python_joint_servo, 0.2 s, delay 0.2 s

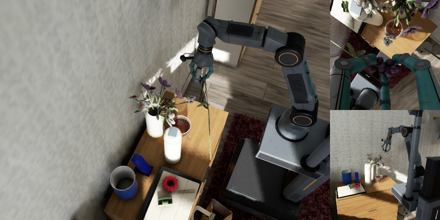R joints -4 21 75 -15 100 57, 551 101 461, 1 27 -96, 8 -96 -27, 33, tips 0 -27 146, 21 12 146, -20 12 146. Torso joints 523. Camera 336 931 1611, 22 -46 -86, -92 -40 -2
arm.servo_j([-0.068, 0.365, 1.301, -0.268, 1.748, 0.996])
arm.gripper.move(0.033)
arm.move_thumb(0.000, -0.027, 0.146)
arm.move_index(0.021, 0.012, 0.146)
arm.move_middle(-0.020, 0.012, 0.146)
torso.move(0.523)

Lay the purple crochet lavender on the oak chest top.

arm.servo_j([0.081, 0.507, 1.402, -0.203, 1.797, 1.029])
arm.gripper.move(0.018)
arm.move_thumb(0.000, -0.023, 0.145)
arm.move_index(0.015, 0.009, 0.145)
arm.move_middle(-0.014, 0.010, 0.145)
